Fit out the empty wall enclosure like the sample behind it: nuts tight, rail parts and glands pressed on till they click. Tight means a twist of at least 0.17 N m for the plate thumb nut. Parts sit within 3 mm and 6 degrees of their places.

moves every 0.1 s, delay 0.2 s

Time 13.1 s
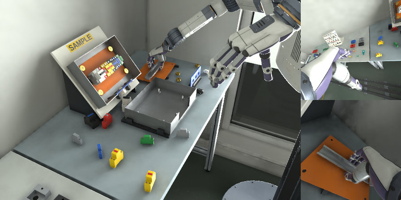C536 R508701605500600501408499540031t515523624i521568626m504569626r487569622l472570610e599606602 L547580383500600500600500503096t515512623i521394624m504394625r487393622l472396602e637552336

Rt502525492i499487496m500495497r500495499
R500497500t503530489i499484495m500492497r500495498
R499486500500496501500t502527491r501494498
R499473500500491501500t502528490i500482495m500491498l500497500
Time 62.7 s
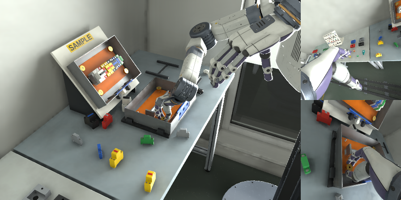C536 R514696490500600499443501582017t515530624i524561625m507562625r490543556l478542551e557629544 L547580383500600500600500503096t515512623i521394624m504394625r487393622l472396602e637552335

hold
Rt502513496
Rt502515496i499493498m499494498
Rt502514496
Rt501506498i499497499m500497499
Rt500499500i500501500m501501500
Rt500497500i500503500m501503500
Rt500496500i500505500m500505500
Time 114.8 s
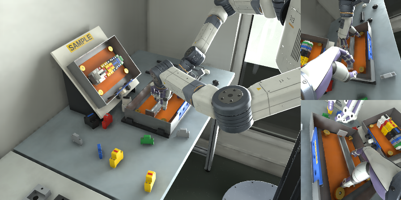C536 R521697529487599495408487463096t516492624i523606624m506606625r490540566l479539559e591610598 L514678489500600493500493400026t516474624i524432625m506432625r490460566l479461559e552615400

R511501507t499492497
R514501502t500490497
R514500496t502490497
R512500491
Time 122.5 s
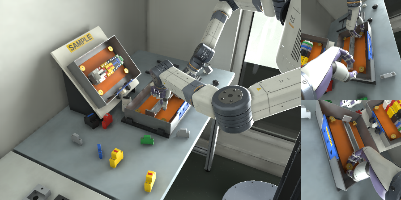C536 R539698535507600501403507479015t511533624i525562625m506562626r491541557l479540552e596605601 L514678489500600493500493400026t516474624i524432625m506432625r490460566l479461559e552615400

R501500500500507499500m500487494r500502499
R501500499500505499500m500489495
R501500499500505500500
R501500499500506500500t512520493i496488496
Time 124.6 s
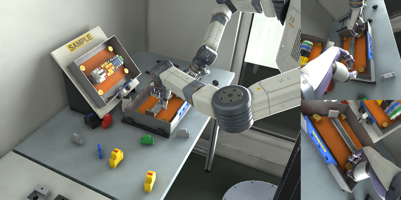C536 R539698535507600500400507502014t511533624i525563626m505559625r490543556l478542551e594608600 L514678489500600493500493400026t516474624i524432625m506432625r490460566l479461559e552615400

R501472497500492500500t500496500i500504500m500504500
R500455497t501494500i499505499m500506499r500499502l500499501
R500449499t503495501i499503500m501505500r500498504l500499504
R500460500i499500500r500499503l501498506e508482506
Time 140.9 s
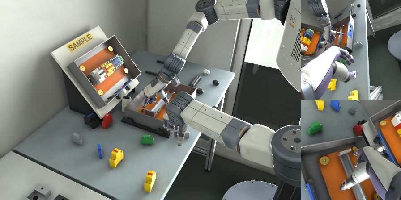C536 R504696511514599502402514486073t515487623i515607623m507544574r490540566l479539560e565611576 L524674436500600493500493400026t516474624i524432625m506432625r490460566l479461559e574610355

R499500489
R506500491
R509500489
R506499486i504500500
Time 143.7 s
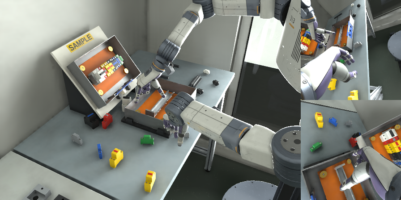C536 R499678501514599502402514486072t515487623i515606624m507544574r490540566l479539560e560603571 L524674435500600493500493400026t516474624i524432625m506432625r490460566l479461559e574610355

hold
hold
Ri501500500m499500502
Ri503500500m499502515
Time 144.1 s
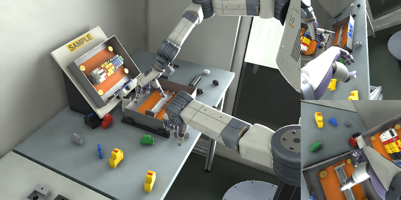C536 R499678501514599502402514486072t515487623i515606624m507544574r490540566l479539560e560603571 L524674436500600493500493400026t516474624i524432625m506432625r490460566l479461559e574610355

Ri506501500m498518537
Ri507501500m500549545
Rm501557531
Rm502538510
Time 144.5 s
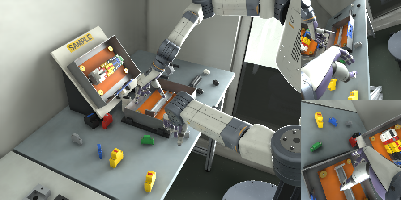C536 R499678501514599502402514486077t515487623i520606624m505553604r490540566l479539560e560603571 L524674436500600493500493400026t516474624i524432625m506432625r490460566l479461559e574610355

Rm501519501
hold
Rt500502501i500497501m500497500
R497494501500505500500t500512502i500484502m500488500
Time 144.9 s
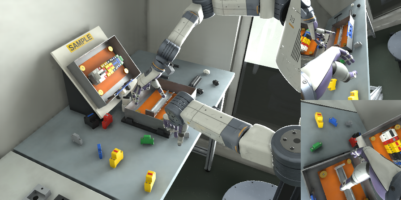C536 R499678501514599502402514486096t515488623i524606624m506604625r490540566l479539560e560603571 L524674436500600493500493400026t516474624i524432625m506432625r490460566l479461559e574610355

R493484502500513500500t500512501i500484501m500488500
R490478503500519501500t500513501i500489500m500488500
R490477503500520500500i500490500m500488500
R489477503500519500500i500488500m500488500
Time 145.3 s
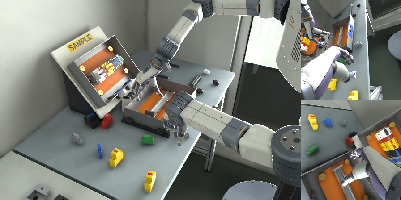C536 R497674501514599500401514498079t515498625i523590626m506593625r490540566l479539560e559602571 L524674436500600493500493400026t516474624i524432625m506432625r490460566l479461559e574610355

R489476503501519500500t500502498i500489500m500488500e492488489
R489478503501520500500t500507499i500489500m500488500e492489488
R487479503500520500500t500510500m500489500e492491487
R487490503500519500500t500511500i500494500m500495500e491496484
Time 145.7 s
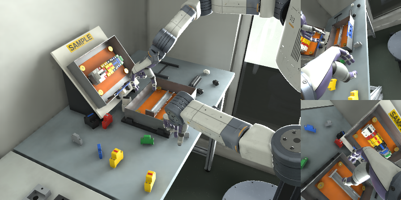C536 R493664503513599497404513526057t515506625i523577626m506577625r490540566l479539560e556599567 L524674436500600493500493400026t516474624i524432625m506432625r490460566l479461559e574610355

R487503504501519501500t500511500i500496500m500496500
R491515503501519500500t500511500m500498500
R495522501500519500500t500504499i500496499m500496499
R498525501500520500500t500501500i500499500m500499500
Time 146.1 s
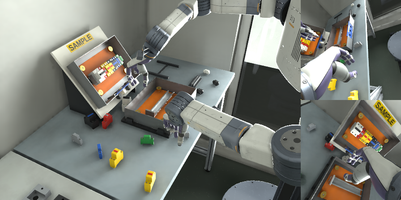C536 R487663504511599493418513556033t515521625i523569626m506568625r490540566l479539560e552598560 L524674436500600493500493400026t516474624i524432625m506432625r490460566l479461559e574610355

R500526500501520501500t500505499i500497499m500498499
R501526500501519501500t500500501i500501500m500501500
R501525500501519500500t500503500i500499500m500499500
R500525500500520500500t500501500i500502500m500502500e496513479
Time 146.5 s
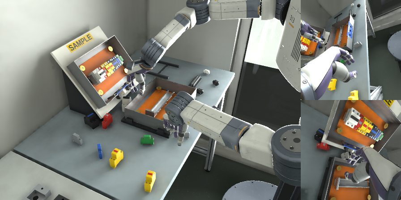C536 R487674504508599491437512577027t515525624i523566625m506566625r490540566l479539560e551605552 L524674436500600493500493400026t516474624i524432625m506432625r490460566l479461559e574610355

R500526500500519500500i500501500m500501500
R500525500501519500500
R501526500501520500500
R501523500500520501500
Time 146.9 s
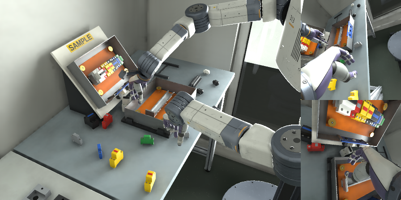C536 R487683504505599489458512590027t515526624i524568625m506568625r490540566l479539560e550609546 L524674436500600493500493400026t516474624i524432625m506432625r490460566l479461559e574610355

R501519500500519500500
R500517500500517500500
R500517500501514500500
R501515500501509500500
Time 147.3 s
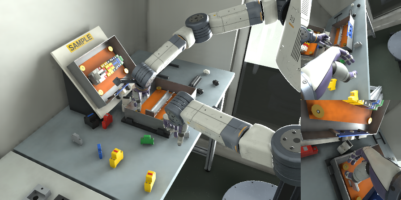C536 R487693504502599488488512599027t515526624i524568625m506568625r490540566l479539560e550617535 L524674436500600493500493400026t516474624i524432625m506432625r490460566l479461559e574610355

R500510499
R500506500500501501500
hold
hold
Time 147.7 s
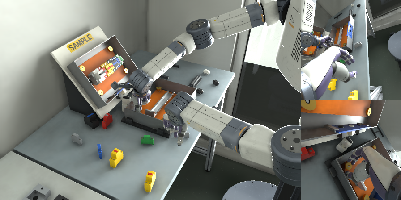C536 R487698504501599489496511599027t515526624i524568625m506568625r490540566l479539560e551620530 L524674436500600493500493400026t516474624i524432625m506432625r490460566l479461559e574610355

hold
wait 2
R499500501
hold
hold
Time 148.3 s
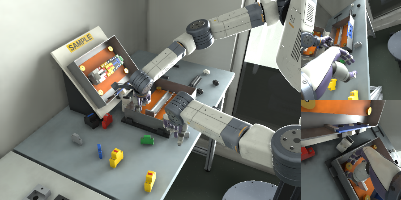C536 R487698504500599489496511599027t515526624i524568625m506568625r490540566l479539560e551620530 L524674436500600493500493400026t516474624i524432625m506432625r490460566l479461559e574610355

R500500499t500502500i500498500m500499500
Rt500505500i500495500m500496500
R500500499t500509498i500497499m500497499r500500499l500500499
R500500499t502519494i499492497m500492497r500500497l500500497
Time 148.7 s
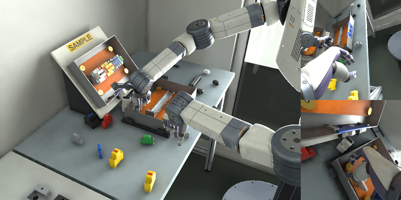C536 R487698504500599489496511599024t515528624i524566625m506566625r490540566l479539560e551620530 L524674436500600493500493400026t516474624i524432625m506432625r490460566l479461559e574610355

Rt503525490i498488496m499489495
R500499499500501500500t502518494i498490497m499491497r500500497l501500497
R500499500500505500500t502518494i498488497m500490497r500500497
R500499500500510500500t503520493r500500497l501501498
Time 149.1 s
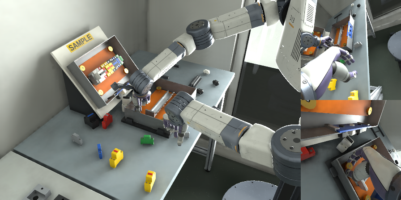C536 R487698504500599489497511599017t515533623i523565625m505564624r490540563l479539556e551620530 L524674436500600493500493400026t516474624i524432625m506432625r490460566l479461559e574610355

R500499499500513500500t503519493r500500497l500500498
R501500499500513500500t504522491i499488496m499489495r500500497l500500498
R501500499500513500500t505525490i498486495m499487494l500500498
R501500499500513500500t506527488i497485495m499486493r500501498l500501498
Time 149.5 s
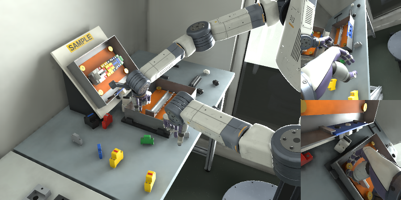C536 R486698504498599489513511599017t514533623i524564625m506564625r491540559l479540554e551621525 L524674436500600493500493400026t516474624i524432625m506432625r490460566l479461559e574610355

R501499500499513500500m500487495
R501499500499513500500r499501499l500501499
R501499500500513499500r499501499l500501499
R501500500500512499500
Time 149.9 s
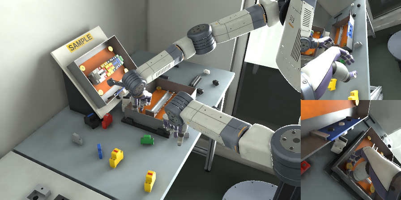C536 R486698504496599489531512594015t513534623i524564625m505563624r490541557l479541552e551620518 L524675436500600493500493400026t516474624i524432625m506432625r490460566l479461559e574610355

R501500499500508500500
Rt509526489m500487494r500502499
hold
hold
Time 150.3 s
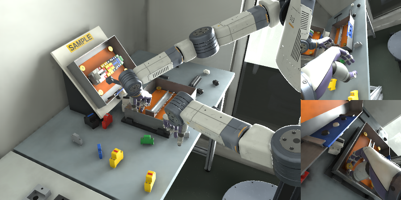C536 R486698504495599490541511590015t512534623i524564625m506563624r490542557l478542551e552619510 L524675435500600493500493400026t516474624i524432625m506432625r490460566l479461559e574610355

R501500500500494500500t507520492i498489496m500490495
R501500501500488500500t502507498i499496499m500497499
R501500501500485500500t499499500i500501500m500501500r500499500e496500531
R501500501500485500500t499497500i500503500m500503500
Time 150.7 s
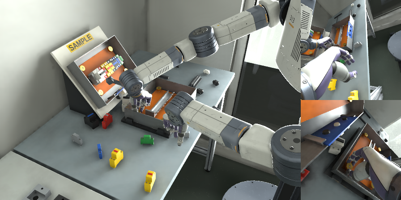C536 R486698504496599490536511593015t513534623i525564625m506563624r490543556l478542551e551620512 L524674435500600493500493400026t516474624i524432625m506432625r490460566l479461559e574610355

R501500501500484499500m500503500
R500500501500483499500
R500500501500483500500m500499500
R500500501500485500500i500499500m500499500
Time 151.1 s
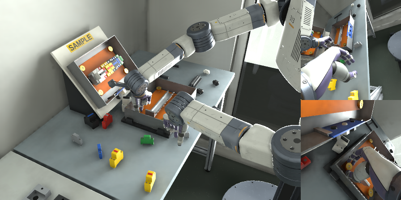C536 R487698504499599489514511598022t513530623i525567625m506566624r490542556l478542551e550620524 L524674436500600493500493400026t516474624i524432625m506432625r490460566l479461559e574610355

R500500500499491500500
R500500500499496500500
R500500500
Rt501498500i499500500m500501500r500499504l500499503
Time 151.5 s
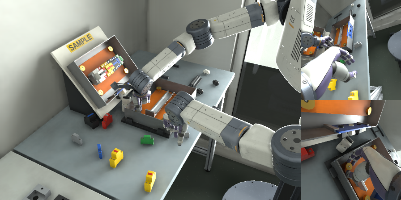C536 R487698504501599489496511599021t512530623i525566625m506566624r490542556l478542551e550620531 L524674436500600493500493400026t516474624i524432625m506432625r490460566l479461559e574610355

Rt503501501i499496500m501497501r500498510l501497509
R500500499
Ri500501500m500496500
R500500498t501498500m500498500
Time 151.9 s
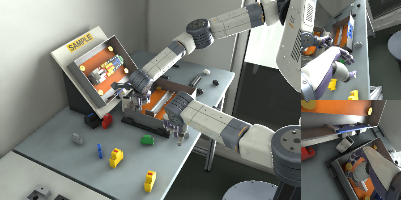C536 R487698504501599489496511599021t514529624i524565625m506565625r490540563l479539557e550620531 L524674436500600493500493400026t516474624i524432625m506432625r490460566l479461559e574610355

Rt501510497i499493498m500495498r500500499l500501499
Rt502520493i498488497m499490495r500500497l500500497
R500500499500501500500t503525491i498486496m499487494l501500497
R500500499500505500500t504526490i498485495m499486494r500500497l501500497
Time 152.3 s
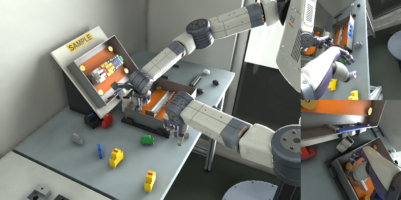C536 R487698504501599489496511599018t515532623i524565625m506563625r490540565l479539559e550620530 L524674436500600493500493400026t516474624i524432625m506432625r490460566l479461559e574610355

R500500499500510500500t505528488i498483494m500485493r500500497
R500500499500513500500r500500497l500500498
R500500499500513500500r500500497l500500498
R500500499500513500500l500501498
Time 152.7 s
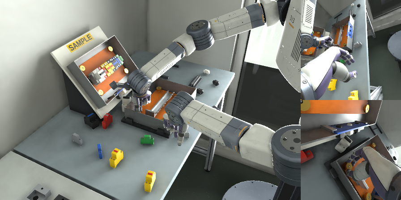C536 R487698504500599489506511599015t513534623i525564625m506563625r490540561l479539555e550620528 L524674436500600493500493400026t516474624i524432625m506432625r490460566l479461559e574610355

R499500499500513500500r500501497l500501498
R499500499500513500500
R500500499500513500500t509527488l500501498
R499500500500513500500t511527488i495484494r499501499
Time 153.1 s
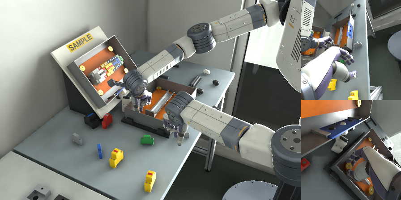C536 R487698504498599489524511596014t511534623i526563625m507563625r490541558l479540553e551620522 L524674436500600493500493400026t516474624i524432625m506432625r490460566l479461559e574610355

R499500500500512500500
R500500500500508500500
Rt513527488i496483494r500501499l500501500
hold
